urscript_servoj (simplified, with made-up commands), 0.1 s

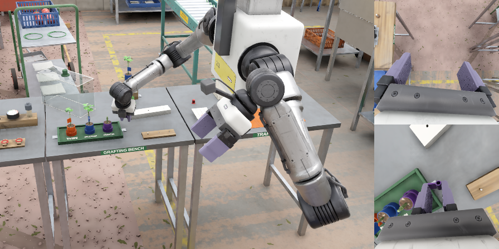R joints 15 53 -44 99 35 -97 -34, 370 -439 76, -15 -41 -90, -93 35 0, 22. L joints -11 56 63 140 -99 106 13, 301 482 527, 70 -1 -71, -9 -99 -7, 94. Torso joints 501. Camera 548 1211 1020, -23 -83 -51, -97 24 5
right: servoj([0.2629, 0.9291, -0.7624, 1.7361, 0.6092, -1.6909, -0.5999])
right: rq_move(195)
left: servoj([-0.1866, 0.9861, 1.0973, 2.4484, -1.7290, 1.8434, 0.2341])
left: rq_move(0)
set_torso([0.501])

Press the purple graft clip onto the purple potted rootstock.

right: servoj([0.3257, 0.9300, -0.8844, 1.7592, 0.4638, -1.7135, -0.7556])
right: rq_move(212)
